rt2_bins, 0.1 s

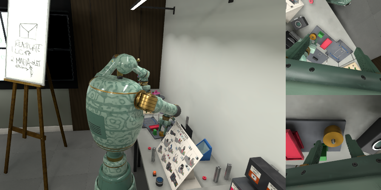R 482 -95 51, -24 6 -97, -26 -97 0, 57. L 346 35 377, 0 0 -100, 0 100 0, 110. Base. Camera -738 -838 919, 73 59 -35, 64 -77 4

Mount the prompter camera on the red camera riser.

0 126 126 144 128 128 128 122 128 128 128 128 128 128 0 128 128 128
